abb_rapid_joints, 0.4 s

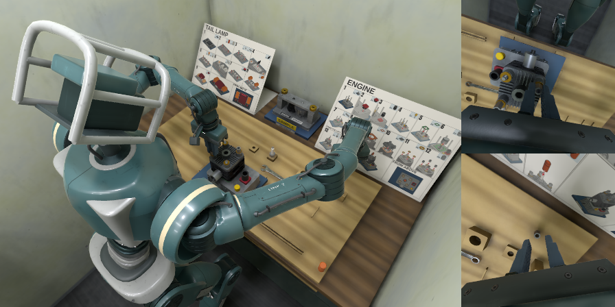R joints 89 30 -114 43 -73 73 -34, 616 -337 70, 0 0 -100, 69 -72 1, 27. L joints 89 18 -83 119 -87 96 -75, 316 10 202, 0 0 -100, -8 100 0, 12. Torso joints 360. Base. Camera -92 -494 947, 45 46 -77, 66 -75 -7
T_ROB_R: MoveAbsJ [88.7,30.1,-113.5,42.7,-72.8,72.7,-33.7], vmax, fine, tool0;
T_ROB_R: g_MoveTo 27.3;
T_ROB_L: MoveAbsJ [89.4,18.3,-82.6,118.8,-87.1,96.5,-74.9], vmax, fine, tool0;
T_ROB_L: g_MoveTo 12.1;
Set_torso [360.0];
Set_base [0.0,0.0,0.0];

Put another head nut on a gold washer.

T_ROB_L: MoveAbsJ [88.8,18.4,-82.0,118.9,-87.4,97.0,-103.9], vmax, fine, tool0;
T_ROB_L: g_MoveTo 0.0;
Set_base [0.1,-0.1,0.0];
